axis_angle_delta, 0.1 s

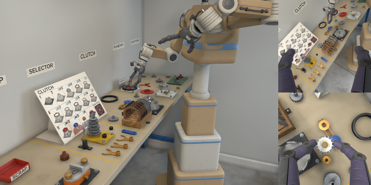R 426 -129 1011, 42 24 -87, 49 -87 0, 33, tips 0 -25 146, 0 25 146. L 248 385 1342, 36 -77 -53, -92 -21 -32, 126, tips 0 75 146, 0 -74 147. Base. Camera 476 1503 1511, -5 -95 -32, -100 6 0

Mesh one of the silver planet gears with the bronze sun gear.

right position: -0.1 0.1 0.1; gripper: 1.8; thumb: 0.0 1.6 -0.5; index: 0.0 -2.3 -0.8
left position: -0.1 0.1 0.0; rotation: -0.88 0.41 -0.23 0.1
base: -2.1 -4.5 0.8
